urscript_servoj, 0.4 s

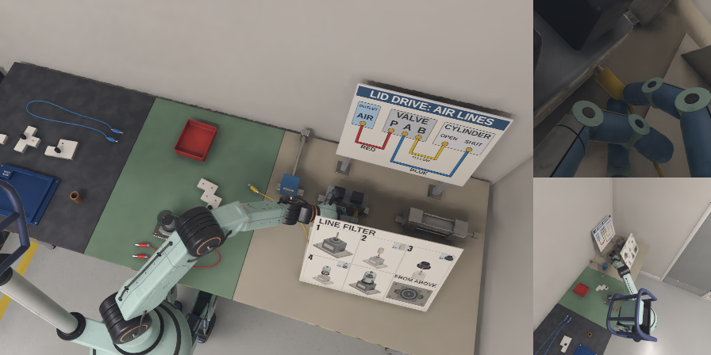R joints 41 39 87 -117 28 -134, 468 -589 49, 28 -87 -42, -94 -34 9, 17, tips 0 28 101, 5 7 141, -13 2 145. Torso joints 154. Base. Camera -8 -423 1408, 37 11 -92, 27 -96 0
servoj([0.7153, 0.6882, 1.5238, -2.0412, 0.4947, -2.3384])
rq_move(224)
set_thumb([0.000, 0.028, 0.101])
set_index([0.005, 0.007, 0.141])
set_middle([-0.013, 0.002, 0.145])
set_torso([0.154])
set_base([0.000, 0.000, 0.0000])

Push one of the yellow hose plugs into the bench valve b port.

servoj([0.6881, 0.7110, 1.4619, -1.9551, 0.4929, -2.4251])
rq_move(242)
set_thumb([0.000, 0.029, 0.102])
set_index([-0.010, 0.000, 0.131])
set_middle([0.008, -0.004, 0.131])
set_base([0.000, 0.000, -0.0003])
